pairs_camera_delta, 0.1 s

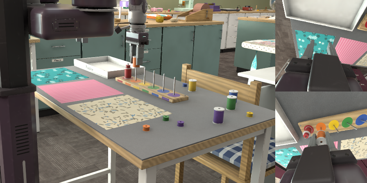R -5 -126 1446, -3 96 27, 59 23 -77, 31. L -257 -240 1606, -3 96 28, 59 24 -77, 46. Base. Camera 378, 3 -96 -28

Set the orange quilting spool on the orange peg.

R: position x=+0 y=+6 z=+2 rotation rx=+0.1 ry=+0.0 rz=+0.0 grip=-3 | L: position x=+0 y=+0 z=+0 rotation rx=+0.0 ry=+0.0 rz=+0.1 | base forward=+0 left=+0 turn_left=+0.0
